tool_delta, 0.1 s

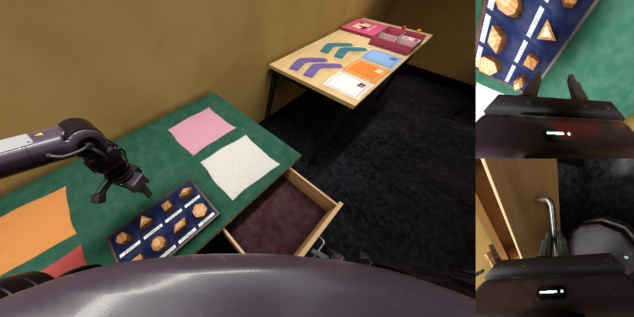R 324 800 81, -48 69 53, 47 72 -51, 10. L -348 565 253, 0 100 0, -95 0 30, 53. Base. Head 0 54. Camera 1507, 0 82 58, 100 0 0

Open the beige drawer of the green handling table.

R499506494499500501490 L500500500500500500500 B500500500 E499500
